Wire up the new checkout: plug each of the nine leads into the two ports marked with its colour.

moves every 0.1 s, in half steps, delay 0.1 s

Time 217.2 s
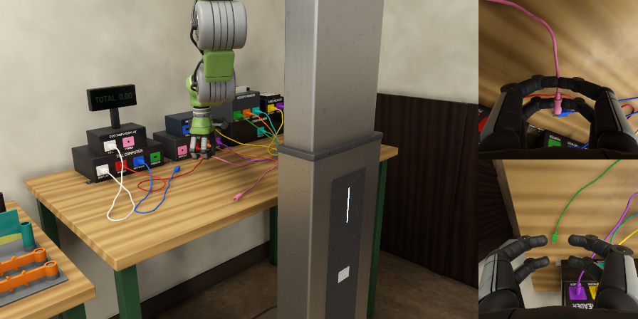C518 R574586686500600500425500434028t519478631i518522631m482522631r482478631e565521609 L467610586500600499463499407000t517503629i518495628m482489628r482510628e484536510

L463516569502566500500
L463516562500552502500
L471514549500532502500
L480510533
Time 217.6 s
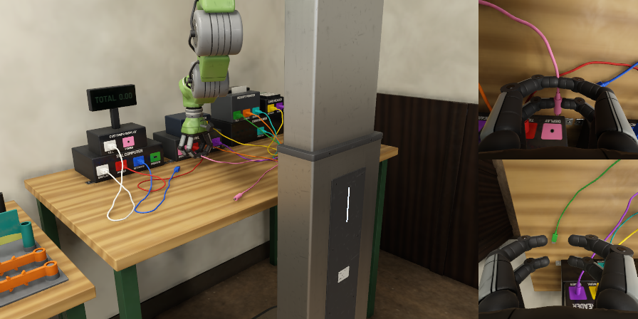C518 R574586686501600500425500434028t519478631i518522631m482522631r482478631e565521609 L459614601500600499426499433000t517503629i518495628m482489628r482510628e479536527

L491506514502502500500
hold
hold
hold
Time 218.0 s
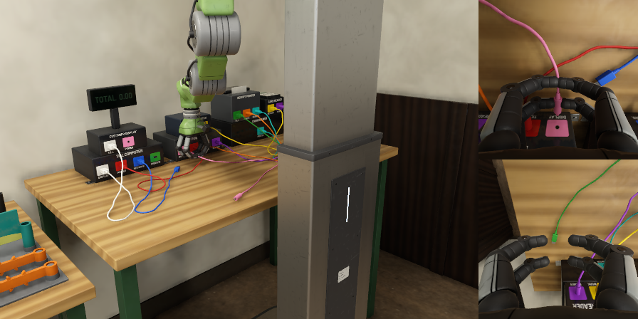C518 R574586686500600500425500434028t519478631i518522631m482522631r482478631e565521608 L457615604500600499424500434000t517503629i518495628m482489628r482510628e477535532

hold
hold
L490498510
L484498520502500500500
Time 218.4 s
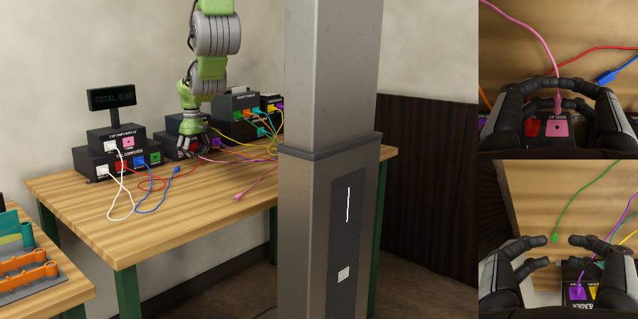C518 R574586686500600500425500434028t519478631i518522631m482522631r482478631e565521609 L457615605500600499425500434000t517503629i518495628m482489628r482510628e477535532

L482498520
L484498513
L488496511
L493498505
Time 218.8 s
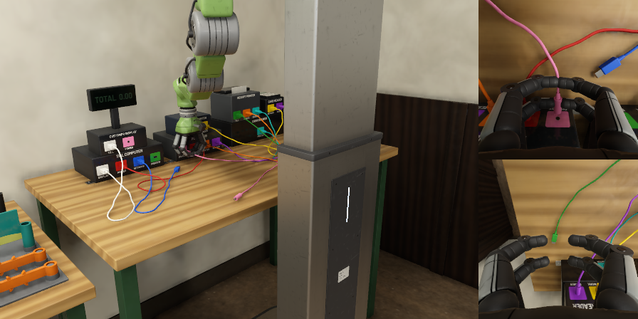C518 R574586686500600500425500434028t519478631i518522631m482522631r482478631e565521609 L453615609500600500425500434000t517503629i518495628m482489628r482510628e475534537

L495498503
L495498503
L495496505
L493496505
